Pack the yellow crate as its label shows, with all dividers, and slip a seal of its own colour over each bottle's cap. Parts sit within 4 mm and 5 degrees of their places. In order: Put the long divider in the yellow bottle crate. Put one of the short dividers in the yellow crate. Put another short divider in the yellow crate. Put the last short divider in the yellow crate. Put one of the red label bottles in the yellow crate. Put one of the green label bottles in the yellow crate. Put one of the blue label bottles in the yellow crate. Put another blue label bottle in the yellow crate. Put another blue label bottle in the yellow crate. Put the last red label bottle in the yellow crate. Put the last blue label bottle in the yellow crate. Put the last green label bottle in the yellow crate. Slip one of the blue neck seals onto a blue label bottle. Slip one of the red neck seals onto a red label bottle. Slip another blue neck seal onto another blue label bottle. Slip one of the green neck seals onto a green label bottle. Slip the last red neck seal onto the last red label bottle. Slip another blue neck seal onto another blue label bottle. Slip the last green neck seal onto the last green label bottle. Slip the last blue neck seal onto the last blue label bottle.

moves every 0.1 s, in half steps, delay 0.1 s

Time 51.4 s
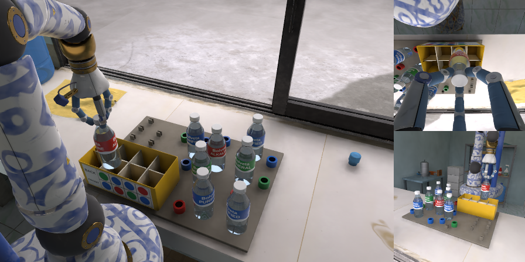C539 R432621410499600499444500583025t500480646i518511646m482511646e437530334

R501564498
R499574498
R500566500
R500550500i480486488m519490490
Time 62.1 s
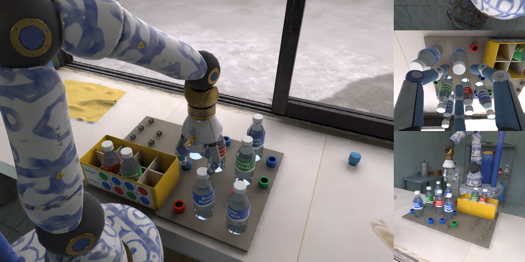C539 R498634383499600500444499583048t500468647i528516647m473516647e447531335

hold
R500518500t500503500i497499500m502499500
R500534500t500505500i495497500m504498500
R501542502t500505500m504498500
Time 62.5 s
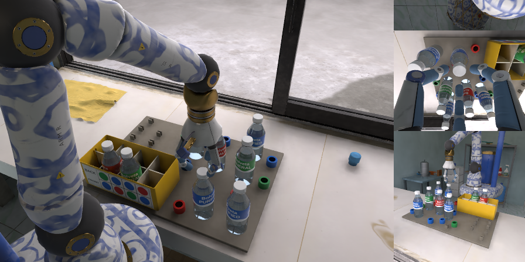C539 R498638383499600500444499583043t500471647i526515647m474515647e449531336

R499540502t500505500i496497500m504498500
R500528500t500505500i495497500m504498500
R500512500t500505500m504498500
Rt500505500i495497500m504498500
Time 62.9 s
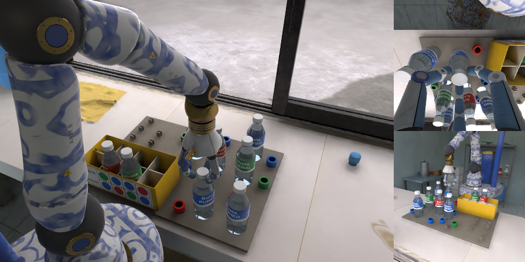C539 R498644383499600500444499583032t500477647i520512647m479512647e453531338

R500500500t500505500i495497500m504497500
Rt500499500i499500500m504497500
Rt500499499m502499500
Rt500508497i491495496m507496497
